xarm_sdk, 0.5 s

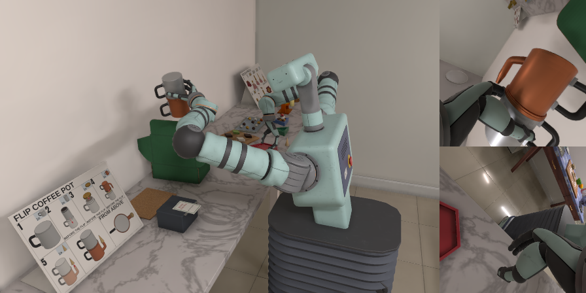R 362 -416 107, 43 19 -88, -89 24 -39, 35, tips 13 15 104, 17 62 105, 3 63 105. L 600 -2 472, 98 1 18, 4 97 -23, 70, tips 15 0 106, 18 -83 106, 4 -82 106. Base. Camera -120 1182 832, 38 -83 -40, -91 -40 -3
right.set_servo_cartesian([361.9, -416.4, 106.7, -156.3, 15.7, -98.3])
right.set_gripper_position(365)
right.move_thumb(12.7, 15.5, 104.4)
right.move_index(17.3, 62.4, 105.5)
right.move_middle(3.4, 62.9, 105.0)
left.set_servo_cartesian([599.9, -2.5, 471.6, -52.6, 73.0, -53.6])
left.set_gripper_position(736)
left.move_thumb(14.9, 0.0, 105.6)
left.move_index(18.0, -83.2, 105.9)
left.move_middle(3.9, -81.5, 106.1)
base.move(0.0, 0.0, 0.0)

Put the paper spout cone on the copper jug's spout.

right.set_servo_cartesian([345.0, -491.5, 94.6, -164.9, -4.2, -96.7])
right.set_gripper_position(370)
right.move_thumb(12.9, 15.3, 104.3)
right.move_index(17.2, 62.6, 105.5)
right.move_middle(3.4, 63.1, 105.1)
left.set_servo_cartesian([622.3, 7.1, 413.4, -31.2, 78.1, -11.7])
left.set_gripper_position(578)
left.move_thumb(13.3, -43.0, 99.6)
left.move_index(17.1, -60.3, 108.1)
left.move_middle(3.3, -66.0, 105.4)
base.move(-0.1, 0.0, 0.0)
